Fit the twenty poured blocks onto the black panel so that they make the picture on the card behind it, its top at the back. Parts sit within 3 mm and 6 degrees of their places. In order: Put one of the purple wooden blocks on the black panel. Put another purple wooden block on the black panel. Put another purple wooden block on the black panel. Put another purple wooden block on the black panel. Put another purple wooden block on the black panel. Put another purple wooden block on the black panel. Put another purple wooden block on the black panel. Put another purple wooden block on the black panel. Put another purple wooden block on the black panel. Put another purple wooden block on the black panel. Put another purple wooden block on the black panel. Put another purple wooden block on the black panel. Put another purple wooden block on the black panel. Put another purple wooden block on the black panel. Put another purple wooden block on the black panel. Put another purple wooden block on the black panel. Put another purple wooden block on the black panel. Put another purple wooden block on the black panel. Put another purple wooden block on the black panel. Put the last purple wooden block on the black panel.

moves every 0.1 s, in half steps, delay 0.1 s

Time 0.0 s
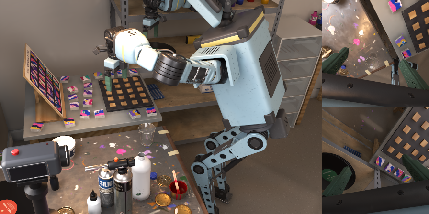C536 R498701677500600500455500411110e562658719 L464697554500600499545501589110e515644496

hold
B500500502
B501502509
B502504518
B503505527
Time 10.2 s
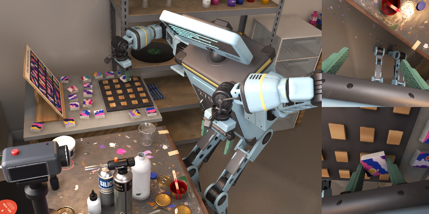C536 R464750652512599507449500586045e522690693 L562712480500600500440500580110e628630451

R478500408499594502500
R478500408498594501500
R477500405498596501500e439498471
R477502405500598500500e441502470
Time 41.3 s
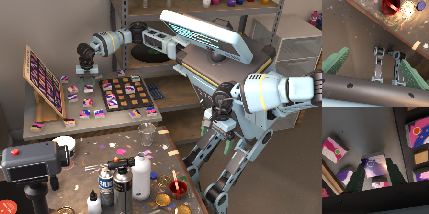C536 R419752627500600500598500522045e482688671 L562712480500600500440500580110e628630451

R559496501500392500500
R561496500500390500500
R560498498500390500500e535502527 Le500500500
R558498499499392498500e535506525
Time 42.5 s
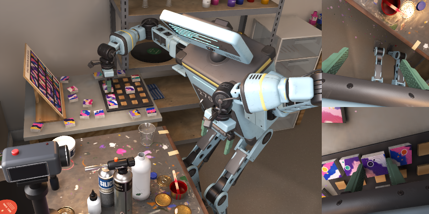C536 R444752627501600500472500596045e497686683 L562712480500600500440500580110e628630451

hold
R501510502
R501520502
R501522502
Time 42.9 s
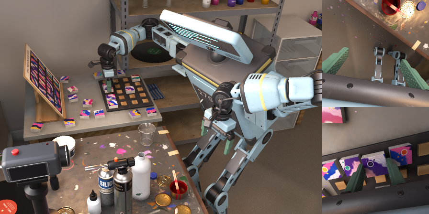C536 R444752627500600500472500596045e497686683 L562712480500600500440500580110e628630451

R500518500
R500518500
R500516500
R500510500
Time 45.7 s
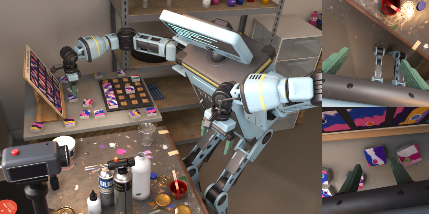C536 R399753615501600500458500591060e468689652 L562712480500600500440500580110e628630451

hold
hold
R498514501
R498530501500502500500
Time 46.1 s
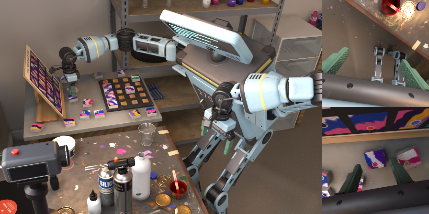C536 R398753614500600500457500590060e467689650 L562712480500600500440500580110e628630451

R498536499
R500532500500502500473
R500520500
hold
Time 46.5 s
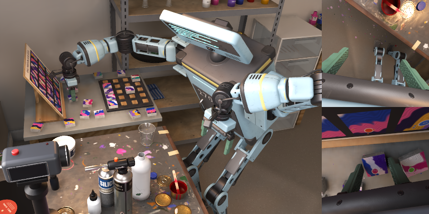C536 R398760614500600500458500591046e466692649 L562712480500600500440500580110e628630451

hold
R499498498
R499478498
R504454499
R520454498
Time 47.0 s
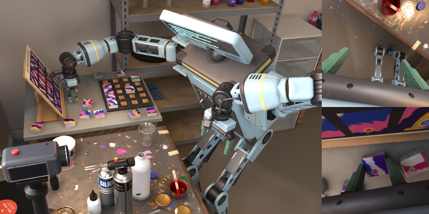C536 R398759614500600500458500591045e466691649 L562712480500600500440500580110e628630451

R542470493500502500500
R576482487500504500500
R604488483500506500500
R617490481500508500500
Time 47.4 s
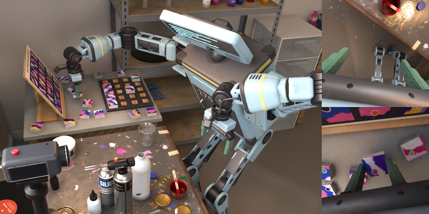C536 R410751612499600500460500592045e474688661 L562712480500600500440500580110e628630451

R619492480499508498500
R619496480499508498500
R619500480499508498500
R619504480499506498500
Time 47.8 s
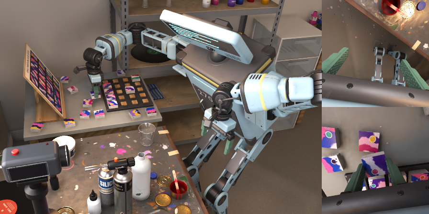C536 R433750609499600500465500594045e481688670 L562712480500600500440500580110e628630451

R617504481499506498500
R605506482499506498500
R590508485499506498500
R562508489501504498500
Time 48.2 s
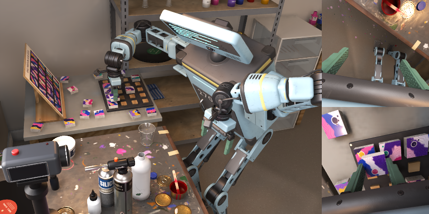C536 R457750605499600500469500595045e488687676 L562712480500600500440500580110e628630451

R536504493
R513502496
hold
R500500500
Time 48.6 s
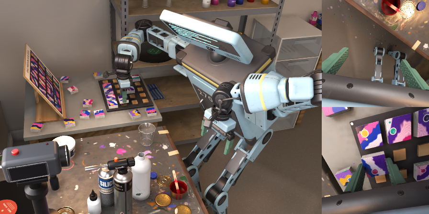C536 R467751604500600500471499596045e489687677 L562712480500600500440500580110e628630451

hold
hold
R501504502500502500500
R504508505
R503512503
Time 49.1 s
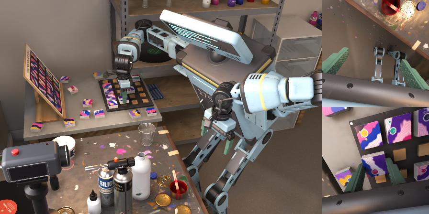C536 R467752604500600501472500596045e489687677 L562712480500600500440500580110e628630451

R501514502
R500516500
R500516500
R500516500
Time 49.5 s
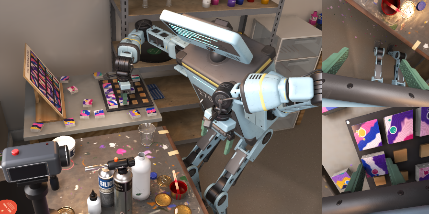C536 R467755604500600501472500596045e489687677 L562712480500600500440500580110e628630451

R500516500
R500510500
hold
hold
R500502500500500500515
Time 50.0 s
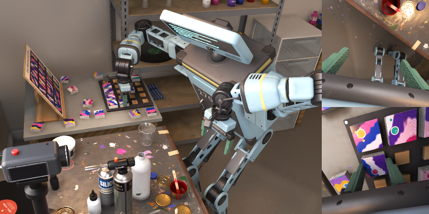C536 R467757604500600500472500596045e489687677 L562712480500600500440500580110e628630451

hold
hold
hold
R500492500
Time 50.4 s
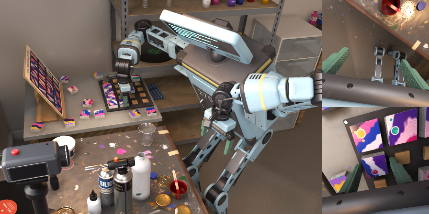C536 R467758604500600500472500596060e489687677 L562712480500600500440500580110e628630451

R500476500
R487468500500490500500
R469474501500474500500
R442482501500452500500
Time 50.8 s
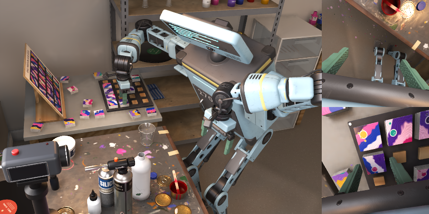C536 R465753604500600500467500594060e489687677 L562712480500600500440500580110e628630451

R415488501502430499500
R400490501502418499500
R398496500500414500500
R398502500500414500500e462502466
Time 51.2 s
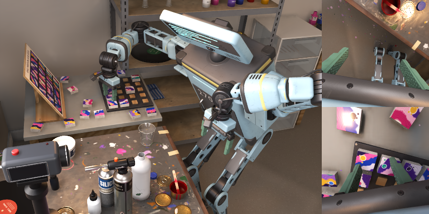C536 R444750604500600500419500559060e482688671 L562712480500600500440500580110e628630451

R398508502500416500500e460500460
R402510501500418500500e461500455
R421512501500434500500
R448508501501456502500
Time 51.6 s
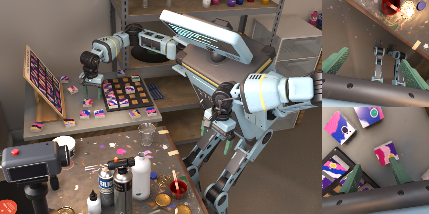C536 R425752604501600500401501510060e476688664 L562712480500600500440500580110e628630451

R475506501501476502500
R492502500
hold
hold
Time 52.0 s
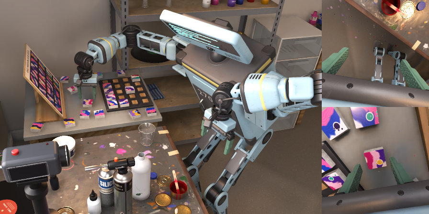C536 R420753604500600500400500495060e473689661 L562712480500600500440500580110e628630451

R500516500
R500532500
R500538500
R500534500500500500473
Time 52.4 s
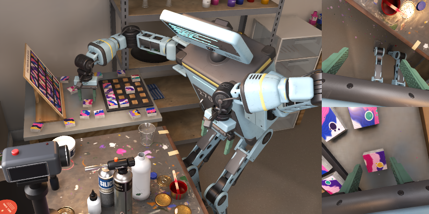C536 R420758604500600500400500495060e473690660 L562712480500600500440500580110e628630451

R500520500
hold
hold
R500496500
R500476500
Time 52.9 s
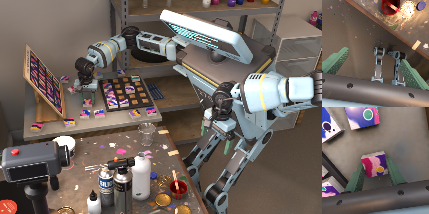C536 R420761604500600500400500495045e473690660 L562712480500600500440500580110e628630451

R502454501498502501500
R519454513498518501500
R540468527500538500500
R565480547500566500500
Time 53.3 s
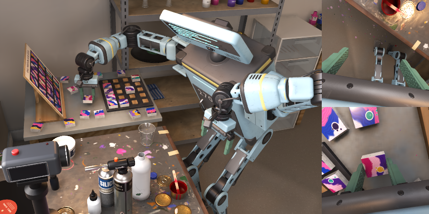C536 R423753606500600499400500504045e476688665 L562712480500600500440500580110e628630451

R588486563500590500500
R604492573500602500500
R606496574499604498500e599492576
R598502568499596498500e597496564
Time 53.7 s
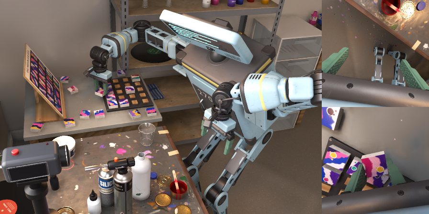C536 R442750620499600500424499565045e495686681 L562712480500600500440500580110e628630451

R583506558499584498500e586500549
R556506539500560500500e564496533
R534508523500534500500
R516506510501514498500
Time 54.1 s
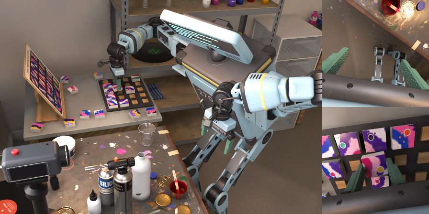C536 R458751631499600500468500595045e509686689 L562712480500600500440500580110e628630451

R503500503
hold
R500500500500500500500
R500502500
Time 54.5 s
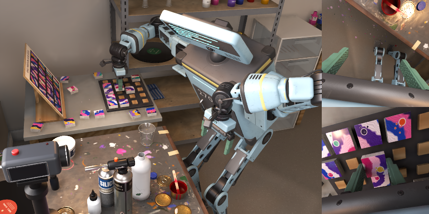C536 R459751632500600500472500596045e509685689 L562712480500600500440500580110e628630451

R501510502
R499520502
R499522502
R500520500
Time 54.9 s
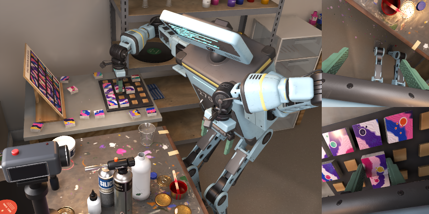C536 R458754632500600500472500596045e509685689 L562712480500600500440500580110e628630451

R500518500
R500516500
R500510500
hold
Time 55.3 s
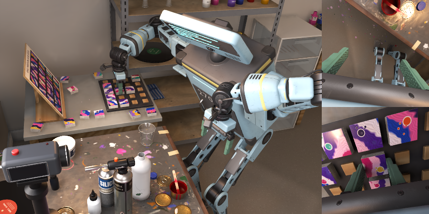C536 R459758632500600500472500596045e508685689 L562712480500600500440500580110e628630451

hold
R500500500
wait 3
R500500500500500500515
hold
hold
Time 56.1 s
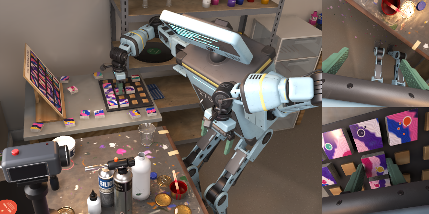C536 R459758632500600500472500596053e508685689 L562712480500600500440500580110e628630451

hold
R500496500
R500482500
R492472500
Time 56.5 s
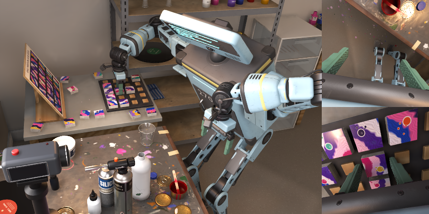C536 R459757632500600500472500596060e508685689 L562712480500600500440500580110e628630451

R471474502500496500500
R442482503500490500500
R405486504500482500500
R376488505500476500500
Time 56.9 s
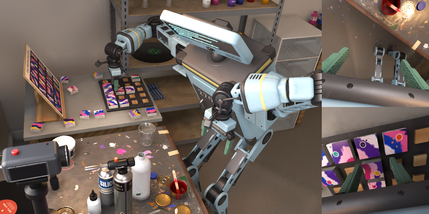C536 R450752632500600500467500594060e505685687 L562712480500600500440500580110e628630451

R364494506500474500500
R364498506500476500500
R368502507501476502500
R375506507501476502500
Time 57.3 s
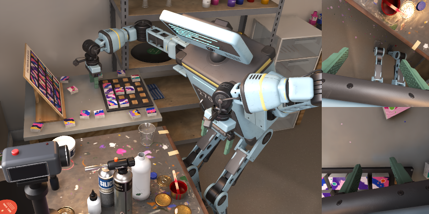C536 R417751633501600500448501585060e484688673 L562712480500600500440500580110e628630451

R387510506501478502500
R401512503501482502500e433506418
R430510503501488502500
R457504503501492502500
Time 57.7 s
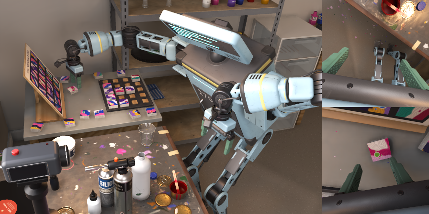C536 R397753634500600499437501578060e470689656 L562712480500600500440500580110e628630451

R482504503
R494500502
hold
hold
R498516499
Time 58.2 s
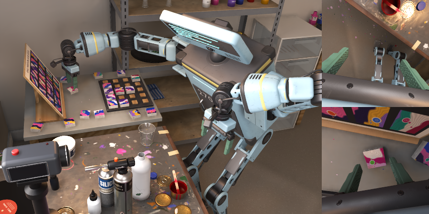C536 R394753634500600499436501577060e469690654 L562712480500600500440500580110e628630451

R497530497
R497536497
R498532499502500501473
R500520500
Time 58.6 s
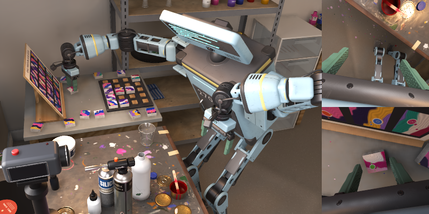C536 R394758634500600500436500577060e468691652 L562712480500600500440500580110e628630451

R502506499500500500500
hold
R500498500
R500476500
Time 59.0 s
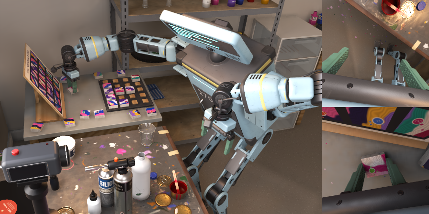C536 R394760634500600500436500577045e468692652 L562712480500600500440500580110e628630451

R502454499500502500500
R520454496500516500500
R541470490500534500500
R564484484500554500500
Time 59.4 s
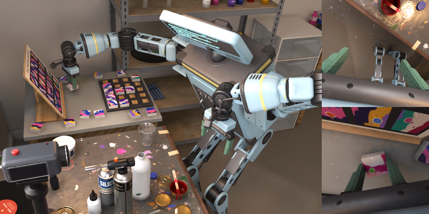C536 R397753633499600500443499582045e471689658 L562712480500600500440500580110e628630451

R584490480500568500500
R594492478498576501500
R597494474498582499500
R599496474498584499500
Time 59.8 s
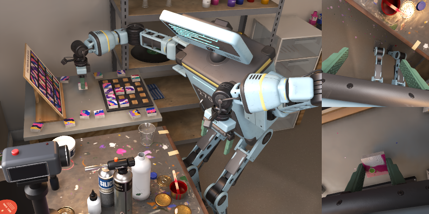C536 R415750629499600500490499599045e482688671 L562712480500600500440500580110e628630451

R599498476499584498500
R599500476499584498500
R601502475499584498500
R602502473498584499500e540500529 Le498500501
